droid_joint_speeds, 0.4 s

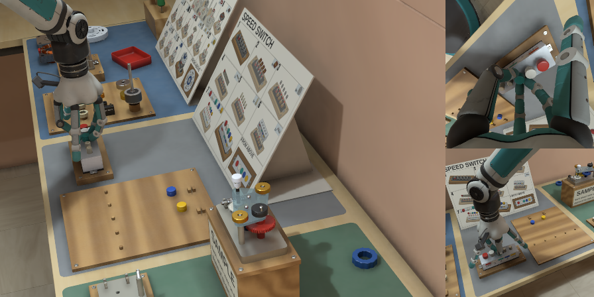R joints -44 51 82 0 46 48, 509 432 873, 0 0 -100, 100 -8 0, 15, tips 0 -16 146, 100 -32 140, 9 12 146, -9 12 146, -96 -31 143. Torso joints 720. Camera 335 -1027 1642, 28 82 -50, 93 -35 -6

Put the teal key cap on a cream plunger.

[0.00, 0.00, 0.00, 0.00, 0.00, 0.00, 0.88, 0.000, -0.016, 0.006, 0.000, 0.000, 0.000, 0.009, 0.011, 0.005, -0.009, 0.011, 0.005, 0.002, 0.001, 0.001, 0.000]
